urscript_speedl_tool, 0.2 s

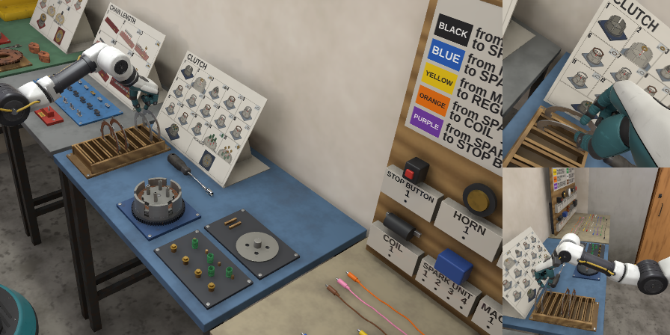R -291 845 1536, -8 99 9, 77 0 64, 3, tips 15 34 124, 16 60 125, 6 44 74, -10 40 66, -21 39 60. Base. Camera 1852, 4 57 82, 100 -7 0

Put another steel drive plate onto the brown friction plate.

speedl(in_tool([-0.002, -0.001, 0.055, -0.02, 0.02, 0.02]), a=5)
rq_move(246)
set_thumb([0.000, 0.000, 0.000])
set_index([0.000, 0.000, 0.000])
set_middle([0.000, 0.000, 0.000])
set_ring([0.000, 0.000, 0.000])
set_little([0.000, 0.000, 0.000])
set_base([0.000, 0.000, 0.00])
